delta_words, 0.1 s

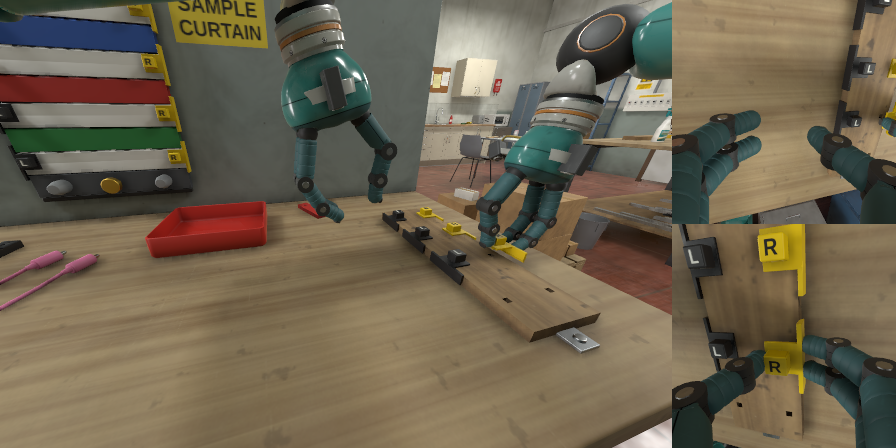R 231 156 301, -26 96 -8, 93 27 25, 24, tips 0 -20 145, 12 21 146, -12 22 146. L 21 90 279, 27 96 6, 93 -28 25, 37, tips 0 28 146, 12 -26 147, -12 -26 147. Base. Head 0 24. Camera 1056, 0 41 91, 100 0 0

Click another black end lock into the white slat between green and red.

R right 2 up 25 away 2 tipaway 0 close 15t500514495i500488496m500489497 L right 19 down 4 open 1t500501500i500500500m500500500 B500500500 E499500
